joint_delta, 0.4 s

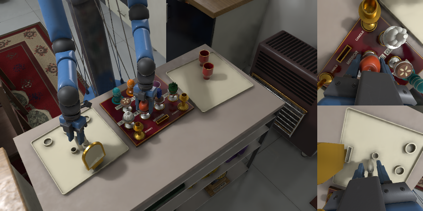R joints 22 16 84 -8 -89 37, 526 -429 88, 12 -19 -97, -86 -50 0, 38. L joints -31 30 57 7 -76 -30, 562 -102 70, 11 -20 -97, -87 -50 0, 53. Torso joints 716. Base. Camera 1229 -521 1029, -51 38 -77, 62 78 -2

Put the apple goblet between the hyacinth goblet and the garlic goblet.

R500499499500502500471 L498498501495502502517 B500500500
